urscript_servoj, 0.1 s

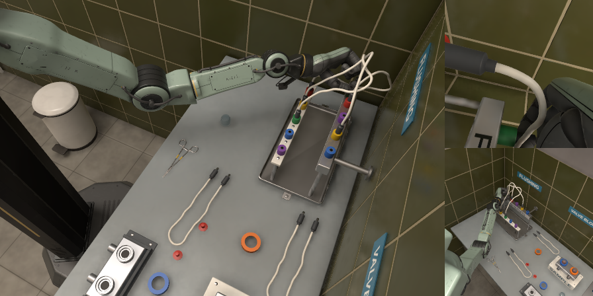R joints -9 42 57 -35 -20 -33, 960 61 1069, 74 -58 -33, 66 71 24, 0, tips 16 47 124, 24 71 132, 8 54 76, -13 52 68. Torso joints 679. Base. Camera 520 -584 1770, 4 55 -83, 100 -7 0
servoj([-0.1554, 0.7273, 1.0029, -0.6023, -0.3467, -0.5680])
rq_move(255)
set_thumb([0.016, 0.047, 0.124])
set_index([0.024, 0.071, 0.132])
set_middle([0.008, 0.054, 0.076])
set_ring([-0.013, 0.052, 0.068])
set_torso([0.679])
set_base([0.000, 0.000, 0.0000])

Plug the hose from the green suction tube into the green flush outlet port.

servoj([-0.1452, 0.7318, 0.9521, -0.6353, -0.3200, -0.5411])
set_thumb([0.026, 0.069, 0.111])
set_index([0.032, 0.039, 0.109])
set_middle([0.008, 0.053, 0.076])
set_torso([0.678])
set_base([0.000, 0.000, -0.0008])
